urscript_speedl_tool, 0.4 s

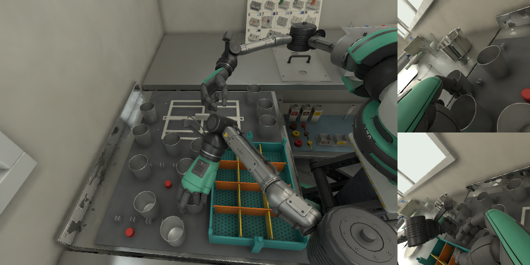R 34 418 488, 24 28 -93, -97 15 -20, 14, tips 15 33 124, 24 62 125, 6 62 126, -10 41 66, -22 39 59. L -54 553 255, -8 99 -12, 56 14 81, 76, tips 15 -1 124, 24 -92 126, 7 -92 125, -10 -40 66, -21 -39 59. Base. Camera 624, -5 74 67, 100 7 0

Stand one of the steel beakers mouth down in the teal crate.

speedl(in_tool([0.000, 0.000, 0.000, 0.00, 0.00, 0.00]), a=5) # right
rq_move(168) # right
set_thumb([0.000, -0.029, 0.001]) # right
set_index([0.000, 0.029, 0.000]) # right
set_middle([0.000, 0.026, 0.000]) # right
set_ring([0.000, 0.000, 0.000]) # right
set_little([0.000, 0.000, 0.000]) # right
speedl(in_tool([-0.001, 0.001, 0.005, 0.00, 0.00, 0.00]), a=5) # left
rq_move(103) # left
set_thumb([0.000, -0.028, 0.000]) # left
set_index([0.000, 0.024, 0.000]) # left
set_middle([0.000, 0.027, 0.000]) # left
set_ring([0.000, 0.000, 0.000]) # left
set_little([0.000, 0.000, 0.000]) # left
set_base([0.000, 0.000, 0.000])
